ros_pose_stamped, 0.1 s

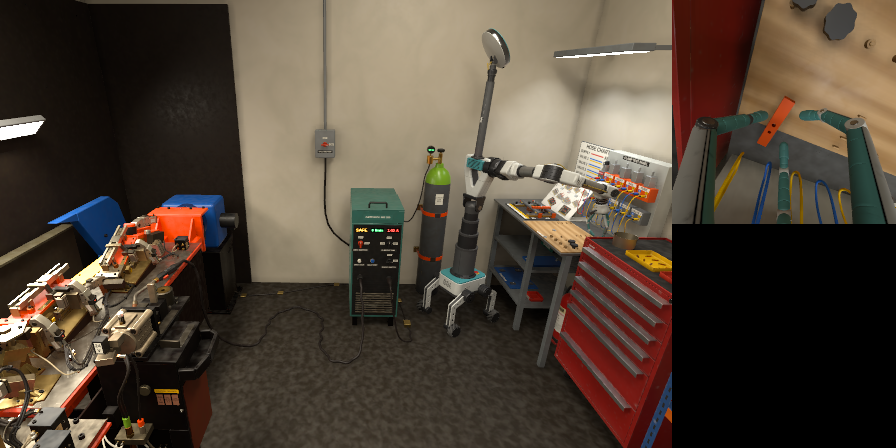R 322 -722 932, 16 -11 -98, 58 81 0, 56, tips 0 -34 200, 29 17 200, -30 17 199. Base. Camera -2081 -1892 1830, 43 83 -36, 89 -46 0
pose: {position: {x: 0.3220, y: -0.7225, z: 0.9323}, orientation: {x: 0.304, y: 0.947, z: -0.029, w: 0.096}}
gripper: {position: 0.0555}
thumb: {thumb_x: 0.0000, thumb_y: -0.0344, thumb_z: 0.1997}
index: {index_x: 0.0293, index_y: 0.0167, index_z: 0.2000}
middle: {middle_x: -0.0299, middle_y: 0.0170, middle_z: 0.1995}
base: {forward: 0.0000, left: 0.0000, turn_left: 0.000}

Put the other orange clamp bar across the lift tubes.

pose: {position: {x: 0.3477, y: -0.7359, z: 0.9263}, orientation: {x: 0.305, y: 0.947, z: -0.033, w: 0.098}}
gripper: {position: 0.0556}
thumb: {thumb_x: 0.0000, thumb_y: -0.0345, thumb_z: 0.1997}
index: {index_x: 0.0294, index_y: 0.0167, index_z: 0.1999}
middle: {middle_x: -0.0292, middle_y: 0.0165, middle_z: 0.1994}
base: {forward: -0.0001, left: 0.0000, turn_left: 0.000}
